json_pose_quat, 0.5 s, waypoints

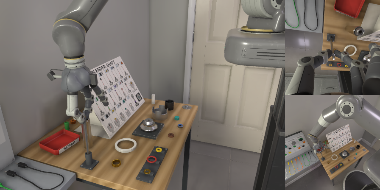R 580 326 979, 0 -5 -100, 6 -100 5, 2, tips 0 -12 174, 30 108 169, 0 13 176, -30 107 170. Base. Camera 155 885 1326, 33 -87 -38, -94 -35 -1
{"arm": {"position": [0.580, 0.326, 0.979], "rotation": [0.025, 0.999, 0.032, 0.001], "gripper": 0.002, "thumb": [0.000, -0.012, 0.174], "index": [0.030, 0.108, 0.169], "middle": [0.000, 0.013, 0.176], "ring": [-0.030, 0.107, 0.170]}, "base": [0.000, 0.000, 0.000]}

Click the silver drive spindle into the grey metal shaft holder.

{"arm": {"position": [0.578, 0.323, 1.027], "gripper": 0.000, "thumb": [0.000, 0.023, 0.151], "index": [0.030, 0.096, 0.176], "middle": [0.000, -0.040, 0.136], "ring": [-0.030, 0.098, 0.175]}}
